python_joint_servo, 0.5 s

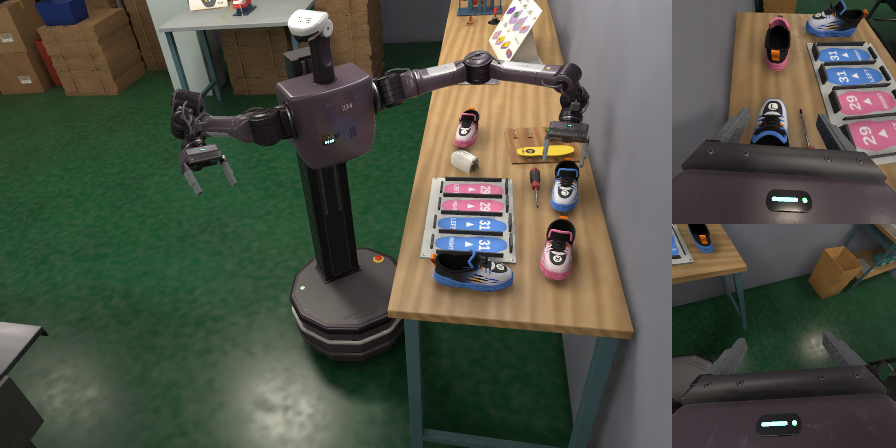R joints 101 141 -52 135 -74 35 -111, 287 -444 279, 76 14 -64, 41 -86 30, 110. L joints 117 73 -125 47 -68 59 -152, 534 573 135, 52 -56 -64, -73 -69 1, 96. Torso joints 623. Base. Camera 1620 -544 1061, -76 25 -60, 39 91 -12
right.servo_j([1.758, 2.459, -0.911, 2.358, -1.283, 0.614, -1.942])
right.gripper.move(0.110)
left.servo_j([2.050, 1.278, -2.182, 0.814, -1.181, 1.025, -2.645])
left.gripper.move(0.096)
torso.move(0.623)
base.move(0.000, 0.000, 0.000)

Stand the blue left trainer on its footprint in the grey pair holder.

left.servo_j([1.976, 1.241, -2.193, 0.709, -1.100, 1.089, -2.610])
